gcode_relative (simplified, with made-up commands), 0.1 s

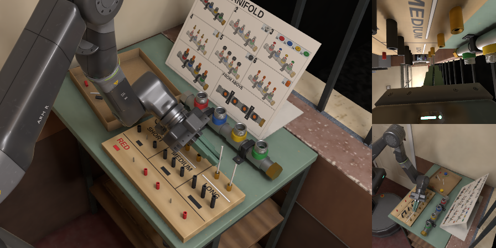R 548 -246 89, -12 -89 -44, 99 -13 0, 3. Base. Camera -67 -443 855, 63 29 -72, 47 -88 7

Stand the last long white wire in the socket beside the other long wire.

G91 G1 X0.2 Y0.3 Z-5.2 A0.0 B0.0 C0.0 S0.0
